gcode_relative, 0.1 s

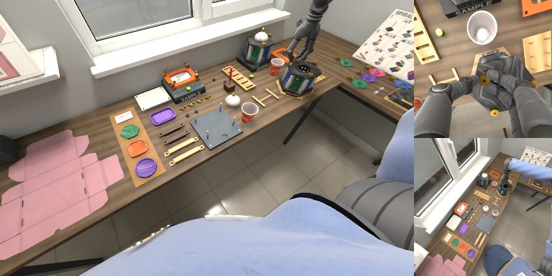R 858 -650 174, 0 -1 -100, 3 -100 1, 14, tips 0 -19 176, 15 17 177, -15 17 177. Base. Camera 127 -22 650, 55 -10 -83, -19 -98 0

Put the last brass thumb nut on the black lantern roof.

G91 G1 X1.9 Y-0.4 Z0.1 A0.0 B0.0 C0.0 S0.2
